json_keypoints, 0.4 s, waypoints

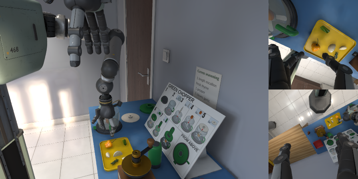R 442 -203 1379, 0 0 -100, 0 100 0, 126, tips 0 -75 145, 23 74 147, 0 74 147, -23 74 147. L 381 113 955, 0 0 -100, 74 -68 0, 51, tips 0 35 145, 23 -98 133, 0 -34 147, -23 -101 131. Base. Camera 584 -583 1436, -9 93 -35, 100 10 -1
{"right": {"points": [442.0, -203.0, 1499.2, 441.6, -275.9, 1379.1, 441.7, -129.8, 1379.3], "thumb": [0.0, -75.3, 145.1], "index": [23.0, 73.6, 146.7], "middle": [0.0, 73.6, 146.7], "ring": [-23.0, 73.6, 146.7]}, "left": {"points": [381.4, 112.7, 1074.6, 407.2, 89.2, 954.5, 354.8, 137.2, 954.8], "thumb": [0.0, 35.2, 144.7], "index": [23.0, -98.2, 133.0], "middle": [0.0, -33.6, 146.8], "ring": [-23.0, -100.9, 130.6]}, "base": [0.0, 0.0, 0.000]}

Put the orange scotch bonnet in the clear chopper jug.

{"right": {"points": [441.9, -201.5, 1499.4, 441.4, -274.5, 1379.4, 441.5, -128.4, 1379.4]}, "left": {"points": [388.2, 107.4, 1020.2, 414.8, 82.7, 900.3, 361.7, 131.1, 900.0], "thumb": [0.0, 34.8, 144.7], "index": [23.0, -102.7, 128.6], "middle": [0.0, -34.2, 146.7], "ring": [-23.0, -102.2, 129.4]}, "base": [0.1, -0.1, 0.000]}
